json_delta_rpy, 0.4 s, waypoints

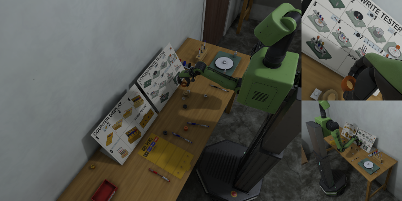R 501 -202 96, 0 0 -100, 99 -15 0, 35, tips 16 22 124, 24 71 125, 6 71 125, -10 43 56. Base. Camera 121 747 1294, 36 -48 -80, -88 -46 -11

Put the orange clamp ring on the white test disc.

{"arm": {"position": {"x": 0.0, "y": -0.3, "z": 0.4}, "rotation": {"roll": 0.0, "pitch": 0.0, "yaw": 0.1}, "grip": 0.21, "thumb": {"thumb_x": 1.4, "thumb_y": 17.1, "thumb_z": -4.0}, "index": {"index_x": -1.0, "index_y": -7.5, "index_z": -2.2}, "middle": {"middle_x": -0.2, "middle_y": -8.0, "middle_z": -2.5}, "ring": {"ring_x": 0.0, "ring_y": 0.1, "ring_z": 0.0}}, "base": {"forward": 0.0, "left": 0.0, "turn_left": -9.6}}
